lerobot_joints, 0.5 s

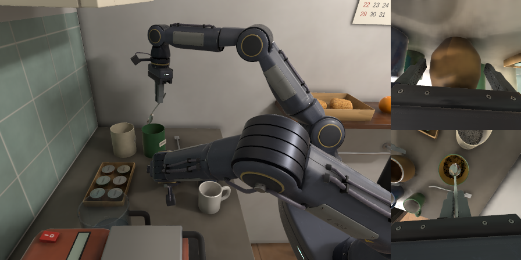R joints 0 39 -33 47 5 87 126, 574 -416 227, 6 3 -100, 49 -87 0, 7. L joints -19 66 13 74 31 32 -93, 521 -215 50, 0 -76 -65, 100 0 0, 110. Torso joints 558. Camera 479 435 563, -5 -88 -48, -100 3 3
{"right_j1.pos": 0.0, "right_j2.pos": 39.2, "right_j3.pos": -32.8, "right_j4.pos": 47.4, "right_j5.pos": 5.1, "right_j6.pos": 86.7, "right_j7.pos": 126.1, "right_grip.pos": 6, "left_j1.pos": -18.7, "left_j2.pos": 66.2, "left_j3.pos": 12.7, "left_j4.pos": 73.9, "left_j5.pos": 30.6, "left_j6.pos": 32.0, "left_j7.pos": -92.6, "left_grip.pos": 100, "t1.pos": 558.1}

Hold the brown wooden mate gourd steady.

{"right_j1.pos": 0.0, "right_j2.pos": 39.2, "right_j3.pos": -32.8, "right_j4.pos": 47.5, "right_j5.pos": 5.1, "right_j6.pos": 86.7, "right_j7.pos": 126.1, "right_grip.pos": 0, "left_j1.pos": -18.9, "left_j2.pos": 66.2, "left_j3.pos": 12.6, "left_j4.pos": 73.8, "left_j5.pos": 30.6, "left_j6.pos": 32.1, "left_j7.pos": -92.4, "left_grip.pos": 76, "t1.pos": 558.1}
